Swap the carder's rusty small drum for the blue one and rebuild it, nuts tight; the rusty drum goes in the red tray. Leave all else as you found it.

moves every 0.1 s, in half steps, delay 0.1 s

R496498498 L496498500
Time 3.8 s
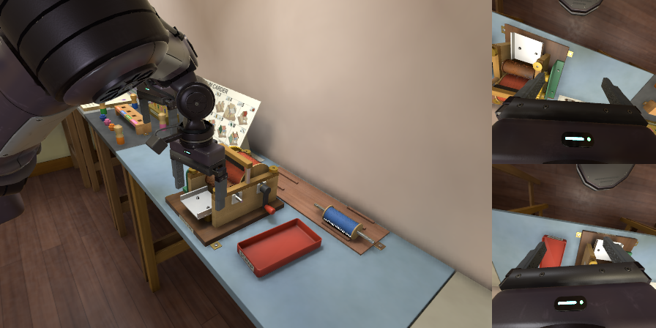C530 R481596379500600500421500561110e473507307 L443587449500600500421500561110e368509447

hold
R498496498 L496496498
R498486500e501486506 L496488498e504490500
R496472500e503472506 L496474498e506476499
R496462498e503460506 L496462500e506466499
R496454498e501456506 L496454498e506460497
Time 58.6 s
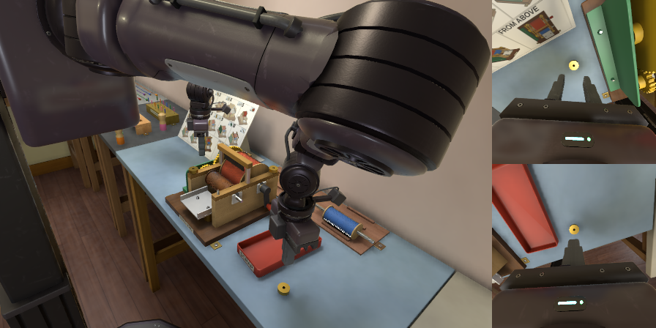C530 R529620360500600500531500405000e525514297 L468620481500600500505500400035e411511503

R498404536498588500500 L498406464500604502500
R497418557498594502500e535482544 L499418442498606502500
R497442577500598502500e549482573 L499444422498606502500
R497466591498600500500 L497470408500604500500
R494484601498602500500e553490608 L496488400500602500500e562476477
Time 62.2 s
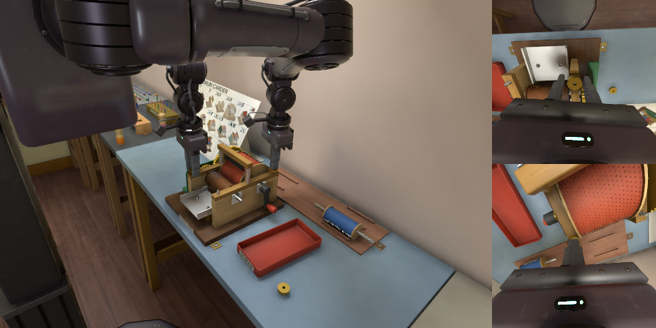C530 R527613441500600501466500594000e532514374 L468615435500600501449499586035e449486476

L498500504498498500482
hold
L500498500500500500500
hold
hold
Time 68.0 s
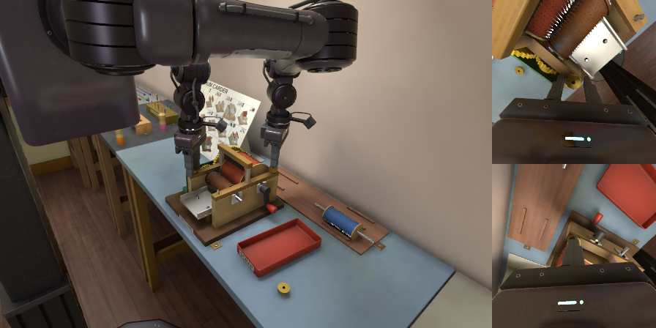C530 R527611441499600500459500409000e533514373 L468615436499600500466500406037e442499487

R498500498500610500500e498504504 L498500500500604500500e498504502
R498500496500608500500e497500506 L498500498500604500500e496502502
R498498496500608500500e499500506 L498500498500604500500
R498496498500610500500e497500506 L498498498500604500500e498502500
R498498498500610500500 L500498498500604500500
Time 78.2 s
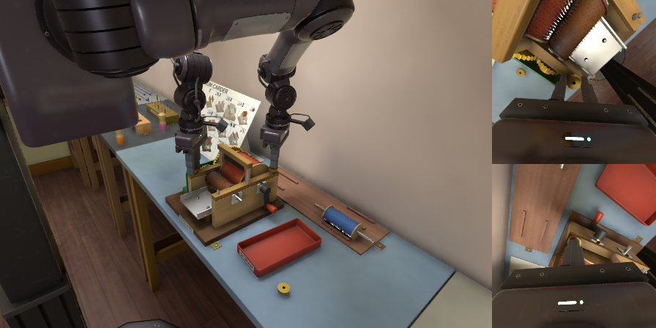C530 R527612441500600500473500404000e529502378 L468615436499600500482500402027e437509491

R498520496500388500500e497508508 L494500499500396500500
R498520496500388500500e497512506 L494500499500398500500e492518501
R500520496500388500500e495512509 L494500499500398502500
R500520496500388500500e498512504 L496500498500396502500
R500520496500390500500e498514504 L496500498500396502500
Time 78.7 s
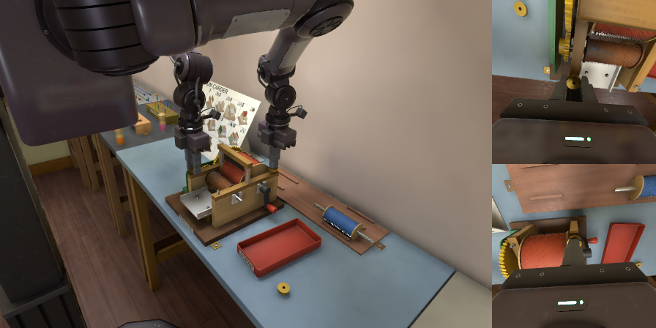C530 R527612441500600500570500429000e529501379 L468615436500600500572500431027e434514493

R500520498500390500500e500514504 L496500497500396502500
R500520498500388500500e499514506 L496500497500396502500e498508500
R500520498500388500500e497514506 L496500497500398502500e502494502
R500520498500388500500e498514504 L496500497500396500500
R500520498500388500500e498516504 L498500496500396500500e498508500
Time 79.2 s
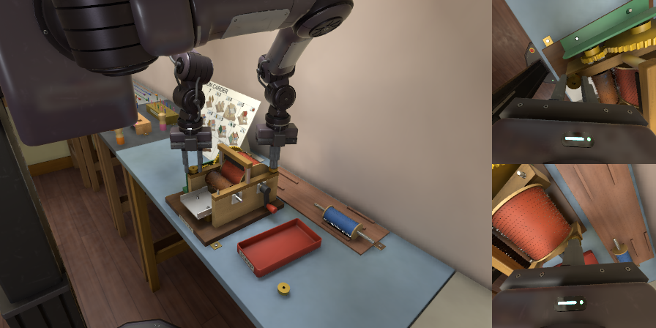C530 R527612441500600500597500524000e529501379 L468615436500600500597500523027e432518494

R500520498500388500500e499514506 L498502496498396500500e500504498
R500518498500396500500e498514504 L498502496498404500510e502490500
R500512496500434500500 L498502498500442500509
R500504496500476500500 L498502498500480502500
R500496496
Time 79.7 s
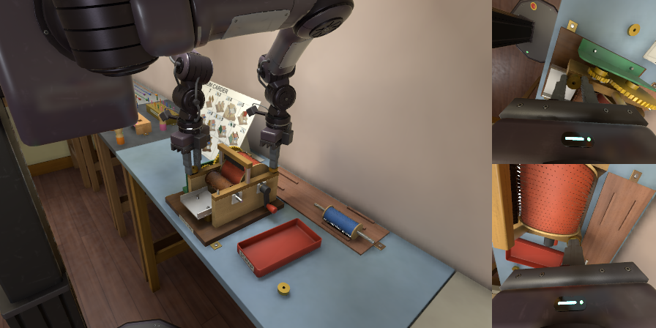C530 R527612441500600500550500587000e529501379 L468615436500600500554500584027e432518494

R500488496500498500500 L498500498
hold
R498492496500506500500 L498496496500508498500
R498498496500546500500 L498498496500544498500
R498500498500588500500 L498500498500584500500e510480497
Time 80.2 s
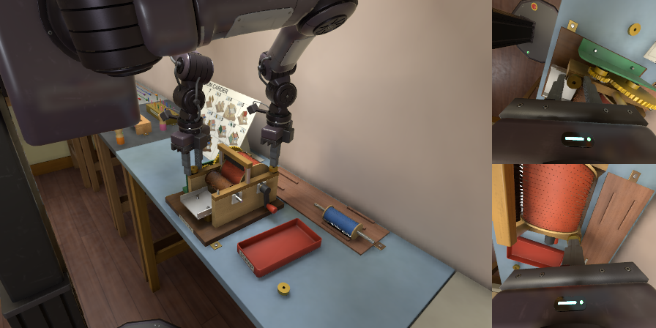C530 R527610441500600500555500584000e530500378 L468615436500600500560500580036e432518494

R498500500500606500500 L500500500500600500500
R500500498500608500500 L500500500500604500500e511474495
R500500496500608500500 L500500498500604500500
R498498498500610498500 L498498498500604500500
R498498498500608498500 L496498497500604500500e515474492
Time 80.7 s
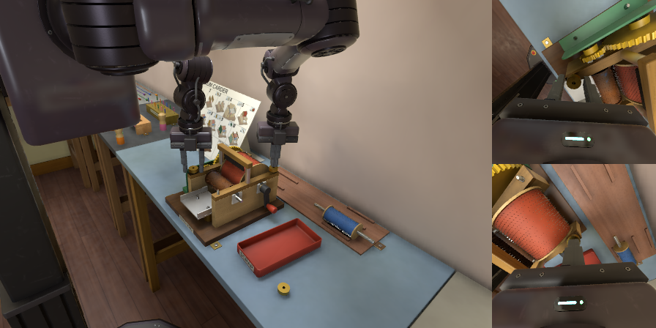C530 R527610441500600500600500498000e532508374 L468615436500600500600500497036e435511492

R498500498500608500500 L498500498500604500500
R498500498500610500500e498516504 L500500500500604500500
R498500498500610500500e498506502 L500500498500604500500
R498498498500608500500e498504504 L498500498498602500500e513470488
R498498498500608500500e498506502 L498498498500604500500
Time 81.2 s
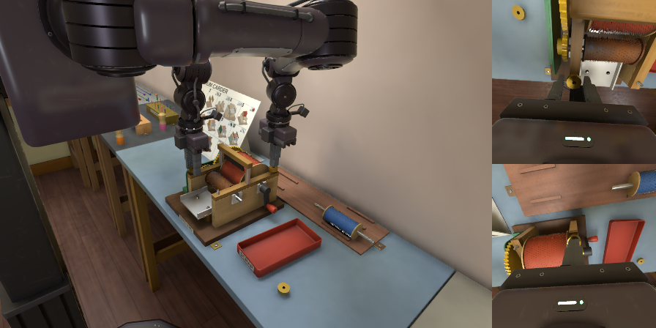C530 R527611441500600500549500413000e533513373 L468615436499600500552501415036e439504490

R498498498500608500500e497496508 L498498498500604500500
R498500496500610500500 L496500498500604500500e505486495
R498498498500610500500e497504504 L500498500500602498500e498498500
R498502498498610500500e497504506 L498500500500604500500e500498500
R498498500500608500500e497500506 L498500500500604500500e498504500
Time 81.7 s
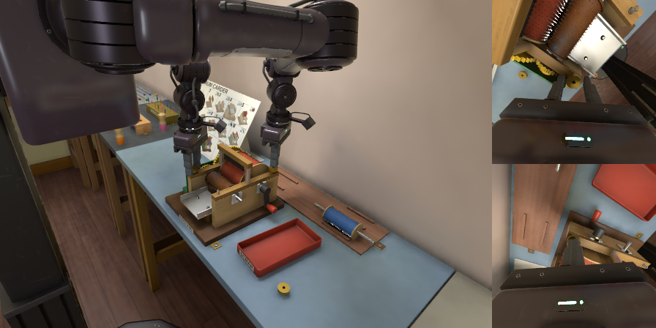C530 R527611441500600500449500414000e533514372 L468615436500600501457500410036e442499487

R498498500500608500500e497496508 L498500498498604500500
R498498498500610500500e497500506 L498498498498604500500e498502500
R498498498500610500500e498506502 L500498498500604500500
R498500496500608500500e498508504 L498500498500602500500e498506502
R498498498500608500500e497498508 L500498498500604500500
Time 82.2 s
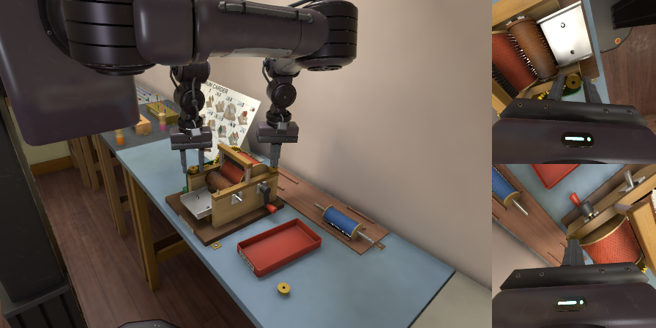C530 R527611441500600500400500501000e533514372 L468615436500600500401500487036e442498486

R498498498500610500500 L498500500500604500500e507486491
R498498498500606500500e498518502 L498500500500600500500
R498500496500590500500 L498500496500584500500
R498498498500572500500 L500498498500570500500
R498500498500566500500 L498500498500562500481e520458465
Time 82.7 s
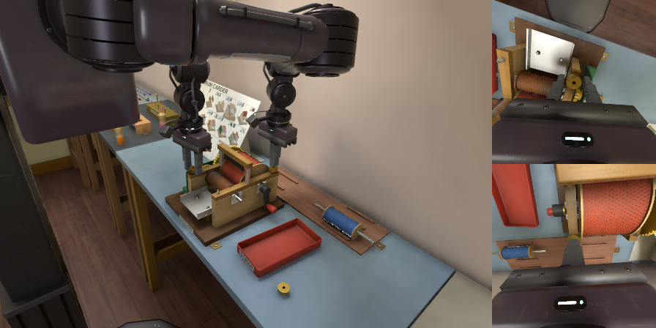C530 R527610441500600500442500581000e533516372 L468615436500600500428500569036e444494484

R500504500500548500500 L498498498500544500500e528442448
R498512496500520500500 L498498498500520500500
R498514498 L498498498
R498516500
R498518500
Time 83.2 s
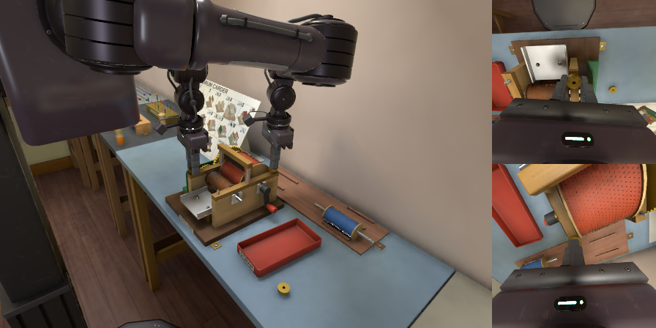C530 R527612441500600500467500594000e532520371 L468615436500600501449500586025e448485476

hold
hold
R498518500500452500500e497494510 L498500498498454500500e493508511
R498518500500406500500e497484510 L498500498498410500500
R498518500500390500500e497482512 L498500498500396500500e474554549
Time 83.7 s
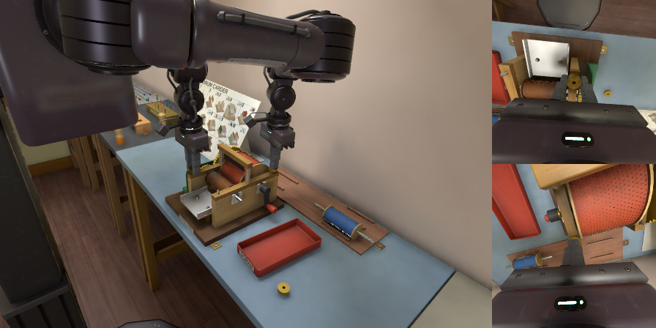C530 R527612441500600500445500584000e532519372 L468615436500600501430500572025e448486477

R498518500500388500500e496482515 L498500498500394500500e461576563
R496518498500388500500e496484515 L498500498498394500500
R496518498500388500500e494482517 L498500498498394500500
R496518498500388500500e492480517 L498500498500394500500
R496518498500388500500e492482517 L498500498500394500500
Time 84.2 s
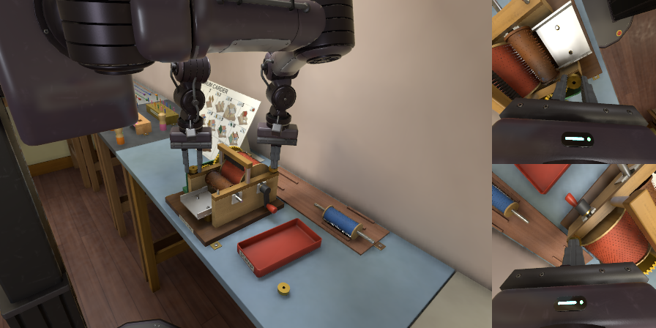C530 R527612441500600500400500495000e532511375 L468615436499600501402500482025e441499487

R496518498500388500500e490482517 L498500498500394500500
R496518498500388500500e492478517 L498500498500394500500
R498520496500388500500e488478520 L498500498500394500500
R498520496500388500500e490490515 L498500498500394500500
R498520496500388500500e495502509 L496500498500394500500
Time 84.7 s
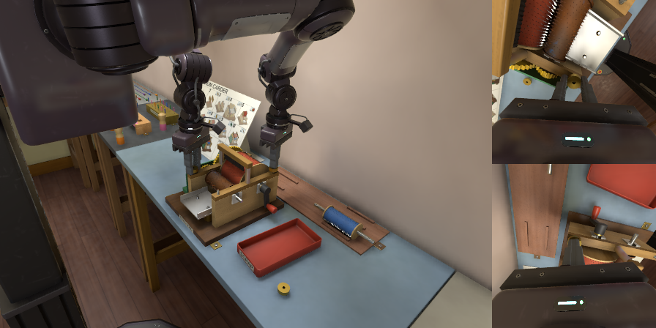C530 R527612441500600500454500411000e530502378 L468615436499600500462500408025e438507491

R498520496500388500500e499512506 L496500498500394500500
R498520496500388500500e500516502 L496500498500394500500e490516503
R500520496500388500500e500516502 L496500498500394500500
R500520496500388500500e498512504 L496500498500394502500
R500520498500388500500e497510508 L496500498500394502500
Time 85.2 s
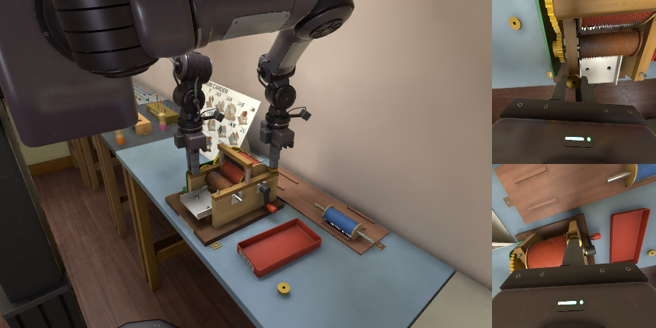C530 R527612441500600500554500416000e529502379 L468615436500600500557500418025e434513493

R500520498500388500500e500516504 L496500498500394500500
R500520498500390500500e500516502 L496500498500394502500
R500520498500390500500e497512506 L496500498500394502500e496510502
R500520498500388500500e497512506 L496500498500394500500e500498500
R500520498500388500500e498512504 L498500498500396500500
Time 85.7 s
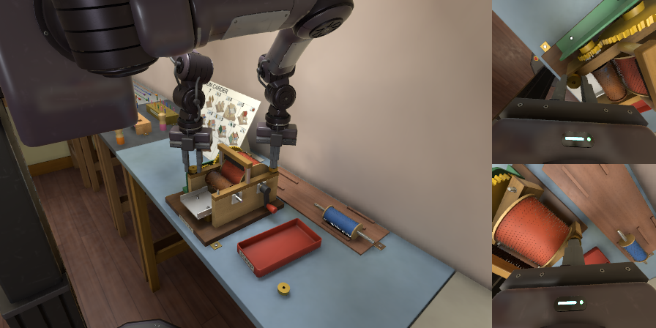C530 R527612441500600500600500504000e529501379 L468615436500600500600500503025e432518494

R500520498500388500500e497510506 L498500498498396500500e494508501
R500520498500388500500e497510508 L498500498498394500500e498500500
R500518498500396500500e500514504 L498502498500400500511e504488502
R500512496500434500500e502514500 L498502498500438500500
R500504496
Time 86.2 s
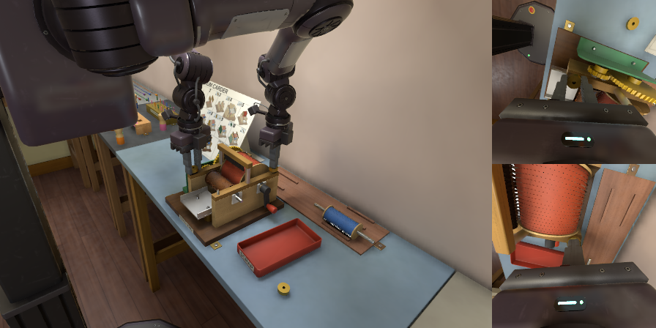C530 R527612441500600500553500585000e529501379 L468615436500600500558500582025e433517494

R500496496 L496500498
R500488496500498500500
R498488496 L498498498
R496492497500506500500 L498498498500506500500
R498496498500546500500 L498498498500544500500
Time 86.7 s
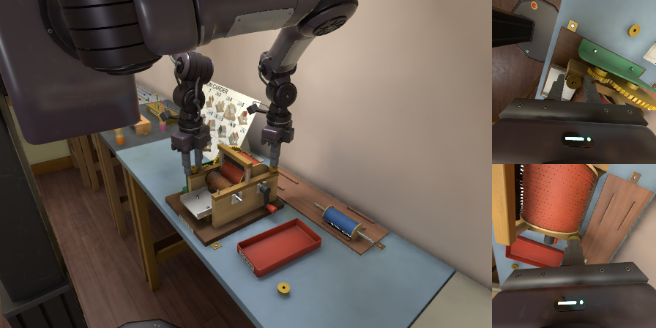C530 R527610441500600500550500587000e530500378 L468615436500600500555500583036e433517494

R498500498500588500500 L498500498500582500500
R500502498500606500500 L500500498500600500500e513474494
R500500498500608500500 L500500500500604500500
R500498496500608500500 L500498498500604500500
R498500496500608498500 L498498496500604500500
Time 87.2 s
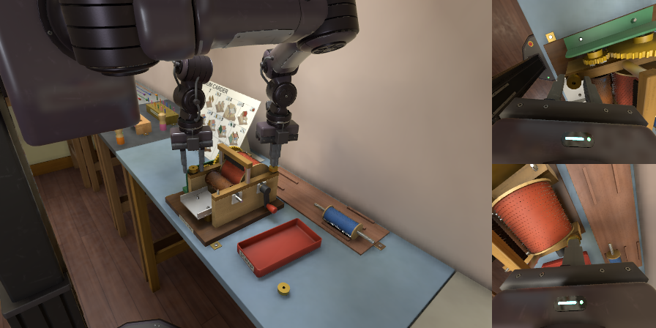C530 R527610441499600500598501519000e532507375 L468615436500600500599500517036e435512493

R496500498498610498500 L496500498500604500500e511474493
R498498498500610500500 L498500498500602500500
R498500498500608500500e498512502 L498500500500604500500
R500500496500608500500e499504506 L498500498500604500500
R498498500500610500500e497496508 L500498498500604500500
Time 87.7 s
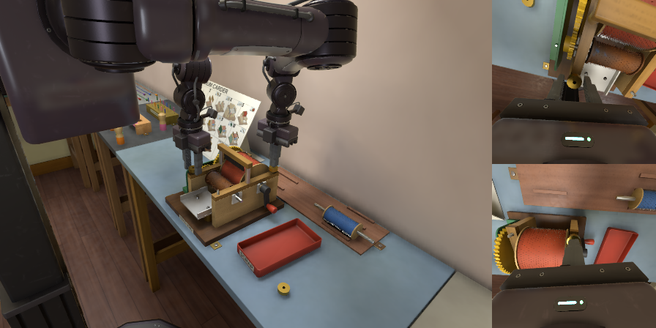C530 R527610441500600500566500425000e533513373 L468615436499600500568501426036e438505490

R498500498500610500500 L498498498500604500500
R498498500500608498500e497504506 L498498500500604500500
R498500496500608500500e499500508 L498500498498604500500
R498498498500608500500e497498506 L500498498498602500500e502492496
R498498498500610500500e498500504 L498500498500602500500e500500500
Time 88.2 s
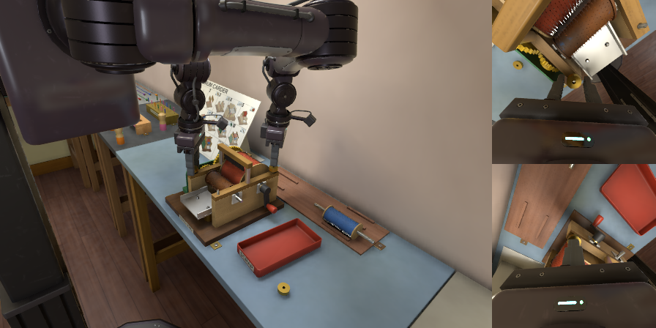C530 R527610441500600500469500405000e533513373 L468615436499600500475500403036e442498487

R498498500500610500500e497504504 L498500498500604500500e498504502
R498498498500610500500e498504502 L498500500500604500500e498500502
R498500496500608500500e497504504 L498500500500604500500e495504505
R498500498500608500500e497498508 L498498498500604500500
R498498498500610500500 L498498498500604500500e498500502
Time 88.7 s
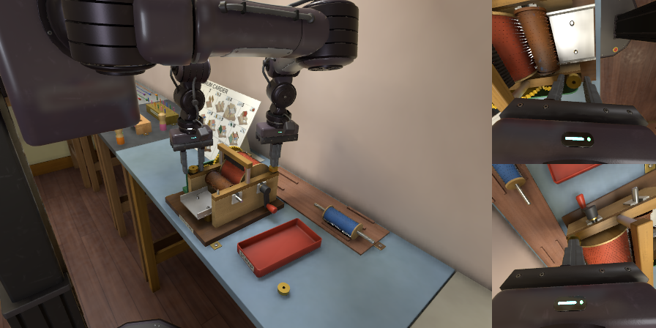C530 R527610441500600500402500479000e533513372 L468615436499600500405500467036e442499487

R498498498500610500500e498504504 L500500498498604500500
R498500498498610500500 L498500498498604500500
R498496500500606500500e498516500 L498498498500600500500
R498498498500590500500 L498498498500584500500
R498500496500572500500 L500500498500570500500
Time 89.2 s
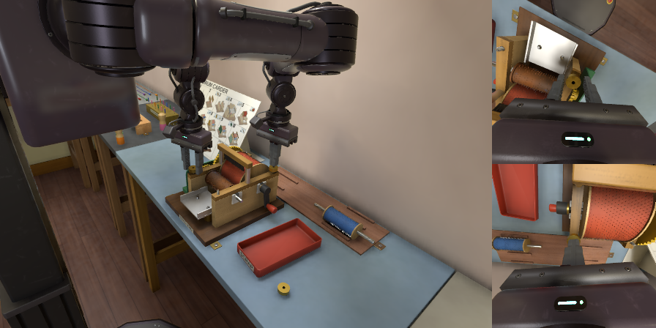C530 R527610441500600500431500573000e533515372 L468615436499600500419499559036e443495485

R498500498500564500500 L500500496500562500481e522460467
R498504498500546500500 L498498498500544500500e530444448
R498510498500520500500 L498498500500520500500
R498516496
R498516500
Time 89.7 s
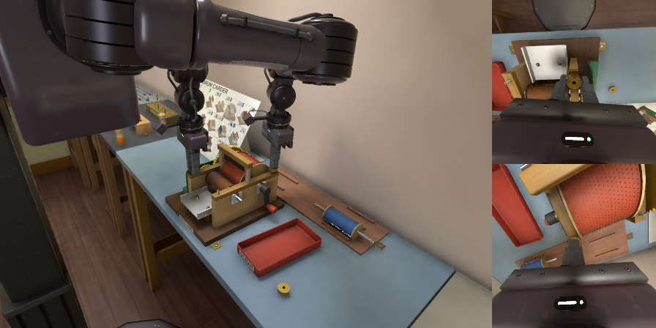C530 R527612441500600500466500594000e532519372 L468615436499600500449499586027e448485476

R498518500
R498518500500500500500
hold
hold
R498518500500452500500 L498500498500454500500
R498518500500406500500e497484510 L498500498500410500500
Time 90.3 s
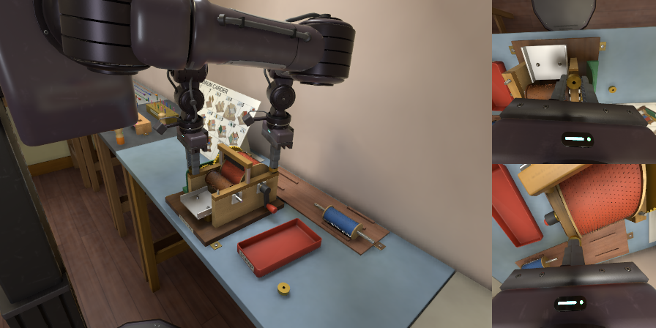C530 R527612441500600500467500594000e532520372 L468615436500600500449499586027e448485476

R498518500500390500500e497478512 L498500498500396500500e475548545
R498518500500388500500e495482513 L498500498500396500500e464570557
R498518500500388500500e495484511 L498500498500394500500
R498518498500388500500e494480515 L498500498500394500500
R496518498500388500500e492478519 L498500498500394500500
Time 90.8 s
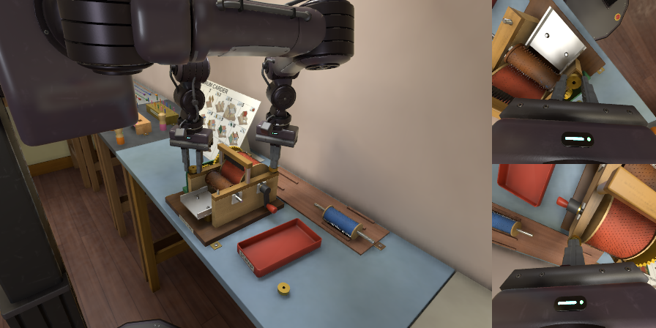C530 R527612441500600500403500526000e532513374 L468615436499600501401499511027e442498486

R496518498500388500500 L498500500500394500500
R496518498500390500500 L496500500500394500500
R496518498500390500500 L496500500500394500500
R498518498500388500500e488478520 L496500500500394500500
R498518496500388500500e490486515 L496500500502394500500
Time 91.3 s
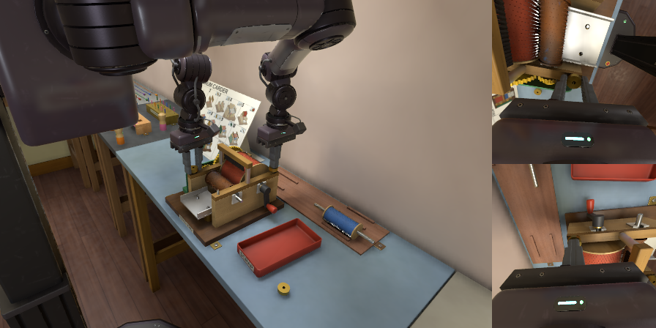C530 R527612441500600500429500430000e530505377 L468615436499600500436500423027e438506491

R498520496500388500500e495502509 L496500498502394500500
R498520496500388500500e497508508 L496500498502394500500
R498520496500388500500e499512506 L496500498500394500500e492514503
R497520494500388500500e497510506 L496500498500394500500
R497520494500388500500e497510506 L496500498500394502500e492520503
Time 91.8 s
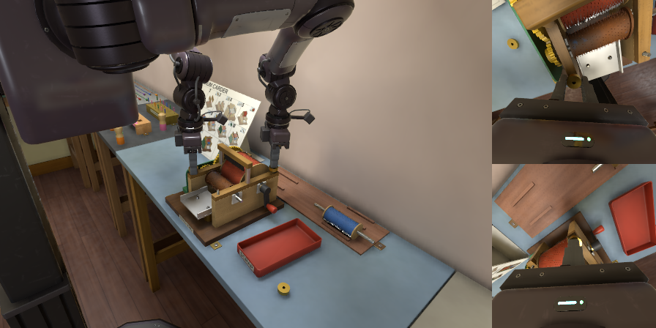C530 R527612442500600500525500403000e529501379 L468615436500600500530500405027e435512493

R499520494498388500500e500514504 L498500500500394502500
R499520494500388500500e500516502 L498500500500396502500
R499520494500388500500e498512504 L498500498500396502500
R501520492498388500500e499512506 L498500498500394500500e496508502
R501520494498388500500e498514504 L498500498500396500500e500496500
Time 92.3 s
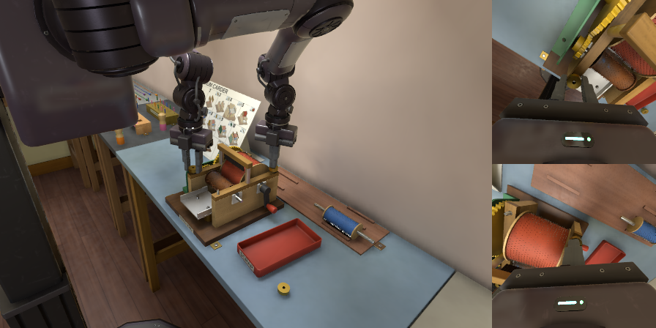C530 R527612442500600500596500473000e529501379 L468615436500600500596500474027e432518494

R501520494500388500500e502514500 L498500498500396502500
R501520492500388500500e498512504 L498500498500396502500e498508500
R501520492500388500500e498510504 L498500498500396502500e500502500
R501518494500396500500e500514502 L498500498498404500500e502488500
R501508494498434500500e500512502 L498496498498440500500
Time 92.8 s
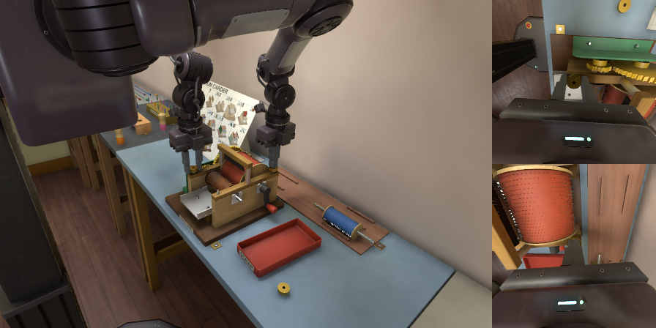C530 R527612442500600500572500569000e529501379 L468615436500600500575500567027e432518494

R503496494 L498492500500480502500
R501484494500496500500 L498490498
R498476496502506500500 L498488498
R496480497502542500500
R496492497500574500535
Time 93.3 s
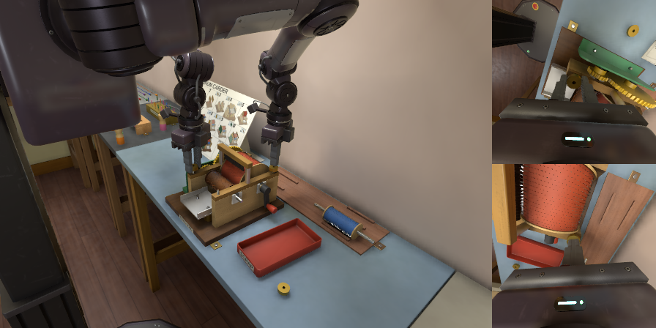C530 R527609441500600500551500586000e530500377 L468613436499600500554501584027e433516494

R498500498500556500500
hold
hold
hold
hold
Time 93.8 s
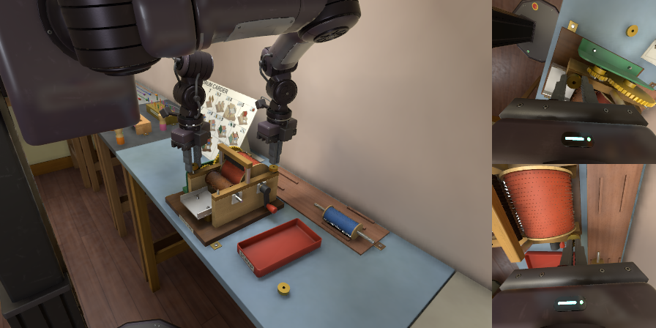C530 R527608441500600500579500562011e531502376 L468613436499600500555500584027e432516494

hold
hold
R500502498
R498512498
R498524496
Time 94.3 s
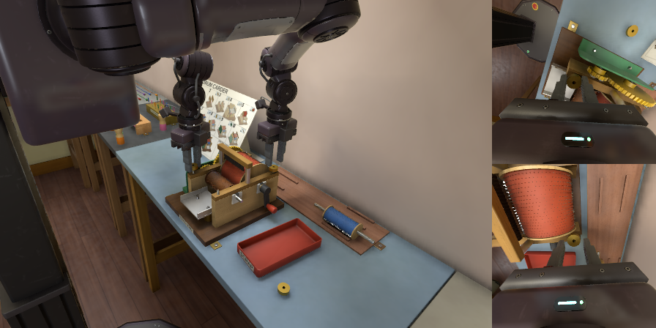C530 R527609441500600500578500562035e531502376 L468613436499600500555500584027e432516494

R498528496
R498524498
R498514498
hold
hold
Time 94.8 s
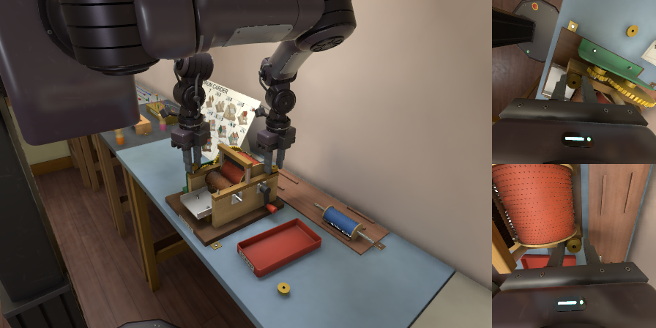C530 R527615441500600500578500562035e531506377 L468613436499600500555500584027e432516494

R498498498500502500482
hold
hold
hold
hold
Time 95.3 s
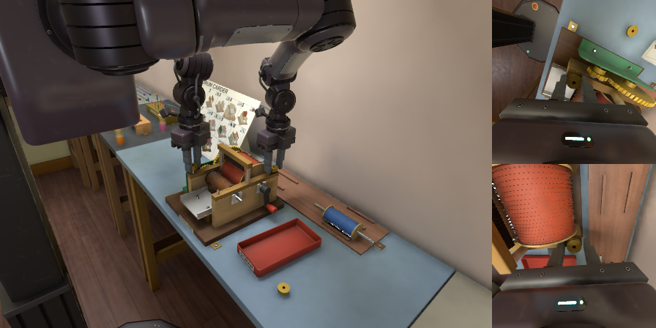C530 R527615441500600500579500562034e531506377 L468613436499600500555500584027e432516494

hold
hold
R498494498
R498490498
R498488498
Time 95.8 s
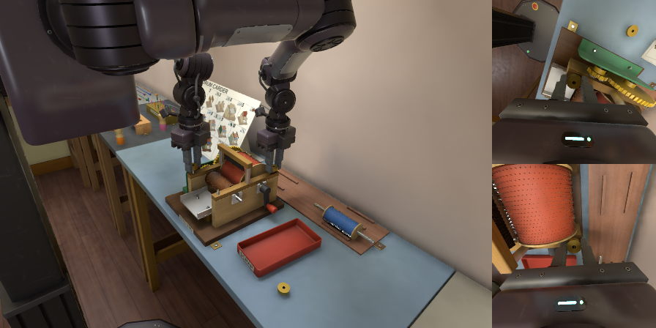C530 R527614441500600500579500562025e531506377 L468613436499600500555500584027e432516494

R498490498
R500494498
R500496498
hold
hold
R498486498 L498488498e500488502
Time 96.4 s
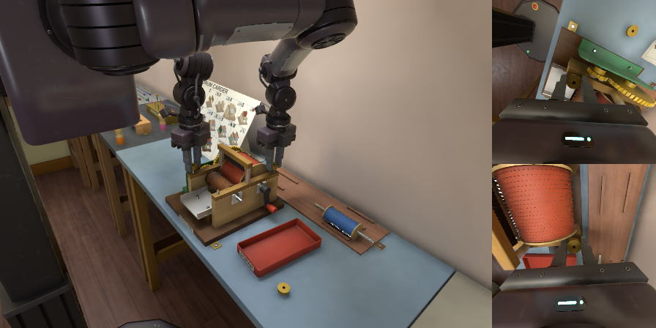C530 R527613441500600500579500562025e531505377 L468613436499600500555500584027e432516494

R499474494 L494480501500502500500e502468502
R509474477 L480480515500518500500e487458510
R521480455 L463482531500538500500e462464523
R538488433500508500500 L447490547500560500500
R548496416498518500500 L434498558500576500500e412488537
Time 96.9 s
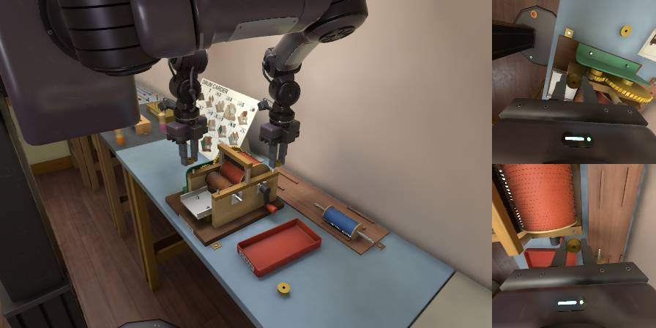C530 R530608436500600500579500562025e533501371 L464609440499600500566500575027e429508496

R551498407498532500500 L431504563500588500500
R551498407500544500500e518498417 L433512562500596500500
R550498411500554500500 L444532551500598500500
R550500411500562500500 L452554540500598500500
R552502409498570500500 L467572530500598500500e460544505
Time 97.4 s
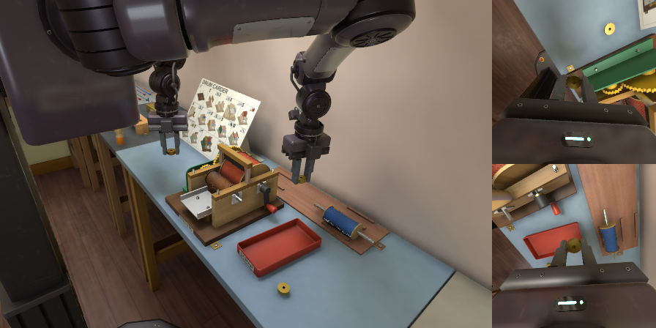C530 R544607413500600500595500531025e539501348 L446612456499600499600501501027e404506504

R556502409498576500500 L480586518500596500500e468574500
R552518413500578498500 L487592508500582500500e479582494
R545538418500578498500 L494590503500566498500
R533564436500574500500 L498576500502546498500
R522588461500566500500 L500558498502524498500e511540491
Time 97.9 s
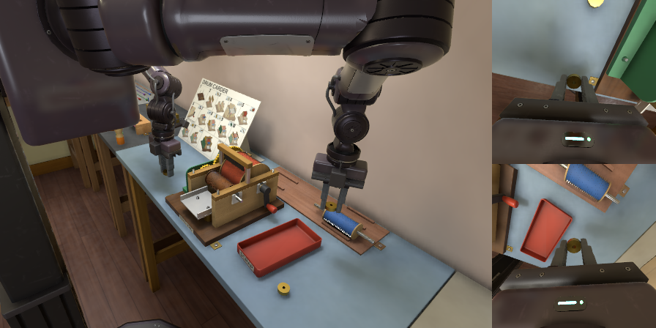C530 R558612388500600500592500461025e538505327 L441636461499600499570500429027e398522503

R512602480500554498500 L500540498500508500500e499532494
R503602494500542498500 L498524500500502500511
R498588500500528498500 L498512500
R496570500500514498500
R496548500
